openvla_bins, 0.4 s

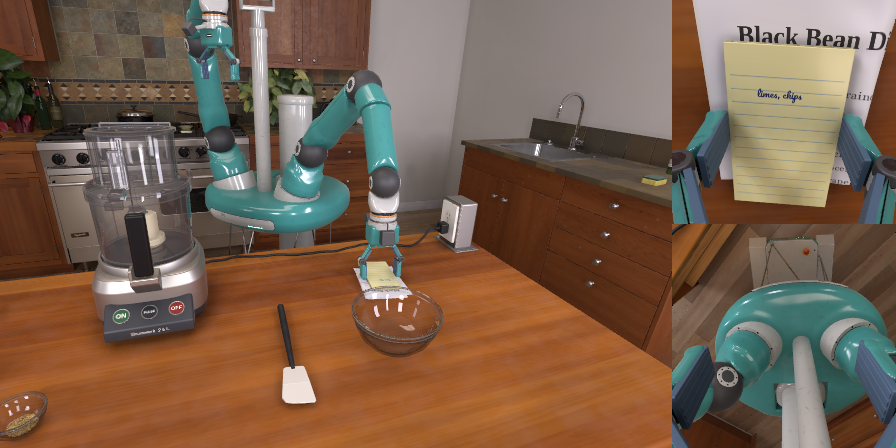R -323 -400 1081, -3 93 37, -90 -19 40, 96. L 111 125 980, -1 96 29, -98 5 -21, 75. Camera 493, 3 -93 -37

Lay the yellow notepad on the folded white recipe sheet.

128 128 128 128 128 128 255 126 118 124 128 128 128 184
